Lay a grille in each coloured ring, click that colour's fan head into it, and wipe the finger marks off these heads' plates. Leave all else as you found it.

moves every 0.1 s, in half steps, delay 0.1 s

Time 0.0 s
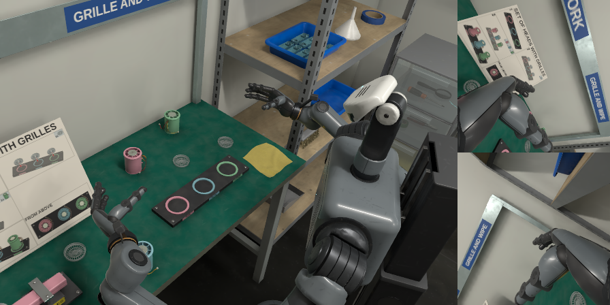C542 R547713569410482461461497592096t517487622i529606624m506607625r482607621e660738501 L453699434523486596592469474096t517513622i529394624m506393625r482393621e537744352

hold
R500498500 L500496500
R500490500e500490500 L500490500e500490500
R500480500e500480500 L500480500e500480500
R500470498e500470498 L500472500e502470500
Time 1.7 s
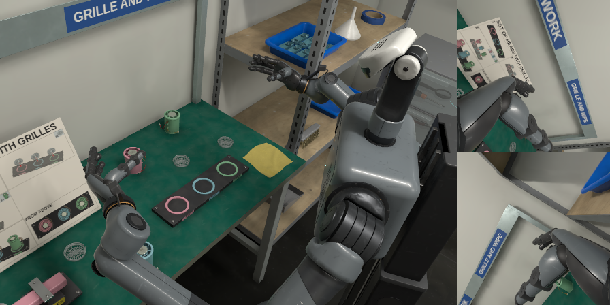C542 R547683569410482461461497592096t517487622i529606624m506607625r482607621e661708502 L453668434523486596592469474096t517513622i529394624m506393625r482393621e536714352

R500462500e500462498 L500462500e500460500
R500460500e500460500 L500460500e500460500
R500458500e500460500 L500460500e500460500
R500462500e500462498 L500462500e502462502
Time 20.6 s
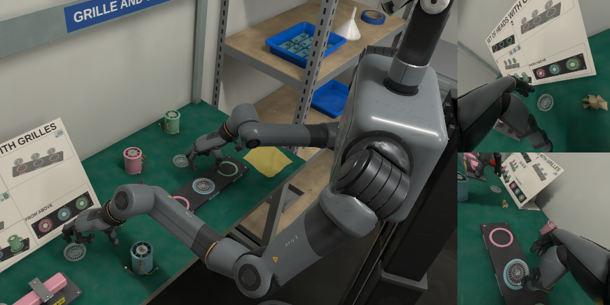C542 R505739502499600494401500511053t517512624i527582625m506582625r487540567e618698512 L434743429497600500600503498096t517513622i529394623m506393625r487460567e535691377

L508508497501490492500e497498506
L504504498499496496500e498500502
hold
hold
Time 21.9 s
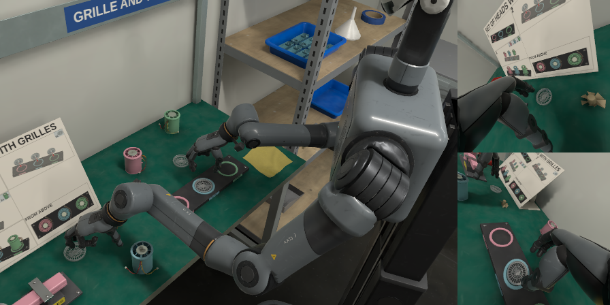C542 R505739502499600494401500511053t517512624i527582625m506582625r487540567e618698512 L435746430500600500600500502096t517512622i529395624m506394625r487460567e534691379

L483550522t500489502i499511501m500512500
L485554522t500489500i499512500m500512500
L494544515t500490500i499511500m500512500
L505528505500500502500t500491500i500504500m500505500
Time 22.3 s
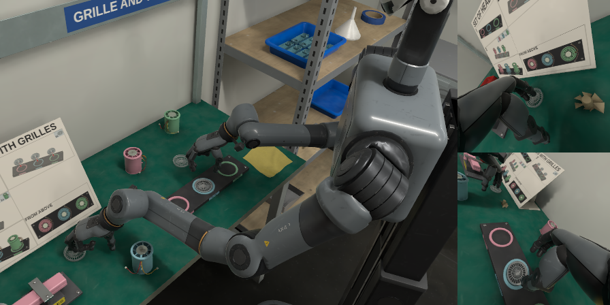C542 R505739503500600494401500511053t517512624i527582625m506582625r487540567e618698512 L432757434501600500600499502070t517498624i527411625m506410625r487460567e531688387

L520514499t500495500i500504500m500505500
L534504500t500497500m500502500
L538500499t500491500i500506500m500505500r500499498
L532500500t500499500i500501500m500501500r500499500
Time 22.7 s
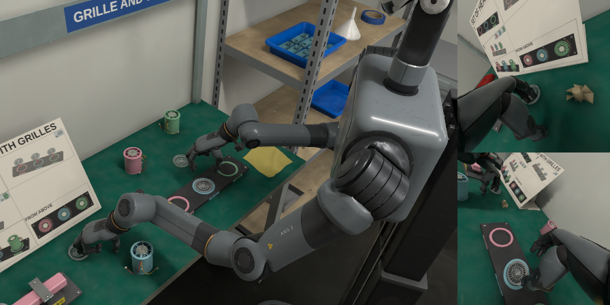C542 R505739502499600494401500511053t517512624i527582625m506582625r487540567e618698512 L438758434500600500600500502059t517491624i527415625m506415625r487460567e536692384

L518500500t500495500i500503500m500504500r500500499
Lt500503500i500498500m500499500r500500501
L500500500i500499500
hold
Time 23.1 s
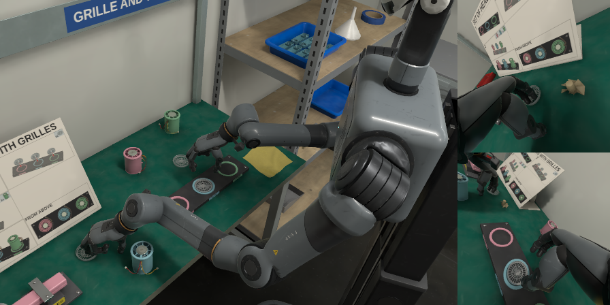C542 R505739502499600494401500511053t517512624i527582625m506582625r487540567e618698512 L440759434500600500600500502057t517490624i527416625m506416625r487459567e537693383

L500496500t500504500i500498500m500497500
L494480501500504500500t500506500i501495500m500495500
L488466500500510500500
L481466496500520500500
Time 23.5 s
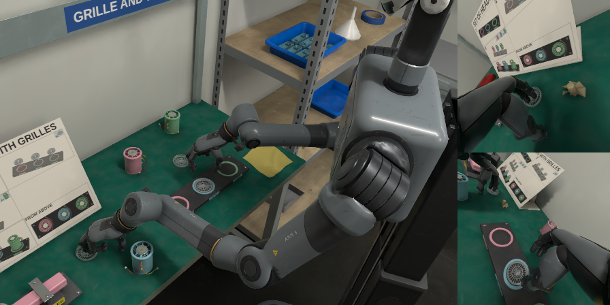C542 R505739502499600494401500511053t517512624i527582625m506582625r487540567e618698512 L439755434500600500600500498067t517495624i527411625m506411625r487459567e537692382

L477474495500530502500
L473476493500536502500
L475480493500536500500
L479482497500528502500
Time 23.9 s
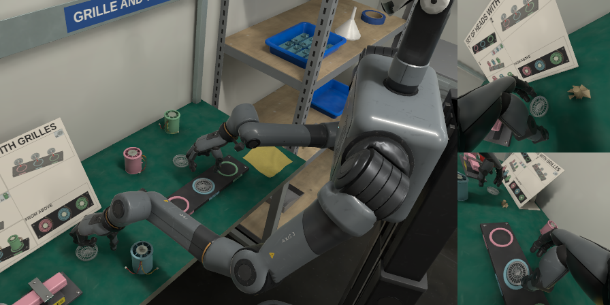C542 R505739502499600494401500511053t517512624i527582625m506582625r487540567e618698512 L434749433499600500596501474069t517496624i527411625m506410625r487459567e532689377

L486488498500520502500
L492494499
L498496500
hold
